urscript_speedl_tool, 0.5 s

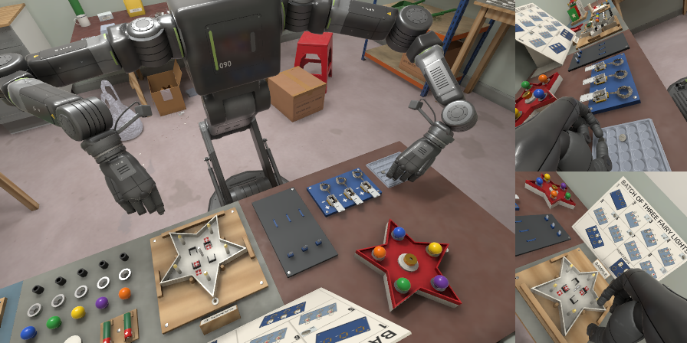R -271 468 344, 0 100 0, 67 0 -74, 17, tips 15 24 124, 15 69 125, 7 43 74, -10 40 66, -21 39 60. L 362 621 526, -16 98 14, 77 4 63, 1, tips 17 -35 106, 18 -57 108, 7 -44 67, -10 -41 60, -21 -41 54. Base. Camera 1420, -6 74 67, 100 8 0

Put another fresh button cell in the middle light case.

speedl(in_tool([0.000, 0.000, 0.000, 0.00, 0.00, 0.00]), a=5) # right
rq_move(211) # right
set_thumb([0.000, 0.000, 0.000]) # right
set_index([0.000, 0.000, 0.000]) # right
set_middle([0.000, 0.000, 0.000]) # right
set_ring([0.000, 0.000, 0.000]) # right
set_little([0.000, 0.000, 0.000]) # right
speedl(in_tool([-0.028, -0.070, -0.007, 0.14, 0.39, -0.56]), a=5) # left
rq_move(255) # left
set_thumb([0.000, 0.000, 0.000]) # left
set_index([0.000, 0.000, 0.000]) # left
set_middle([0.000, 0.000, 0.000]) # left
set_ring([0.000, 0.000, 0.000]) # left
set_little([0.000, 0.000, 0.000]) # left
set_base([0.000, 0.000, 0.000])
